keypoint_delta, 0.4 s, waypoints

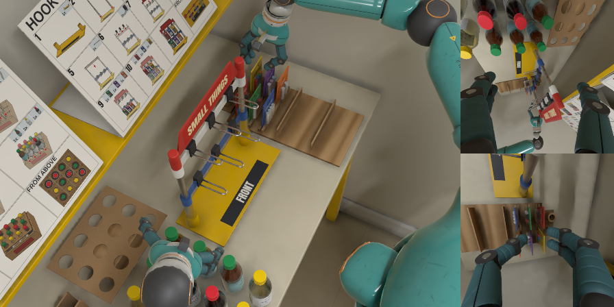R 11 982 874, -24 97 2, -87 -23 44, 30, tips 0 -24 146, 12 23 146, -12 23 146. L -147 905 376, -6 76 64, -87 -35 34, 126, tips 0 75 145, 12 -74 147, -12 -74 147. Base. Camera 1208, -5 85 53, 100 6 0

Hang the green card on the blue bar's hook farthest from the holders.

R497563502503501504504501506t500500500i500500500m500500500 L500500500 B500500500
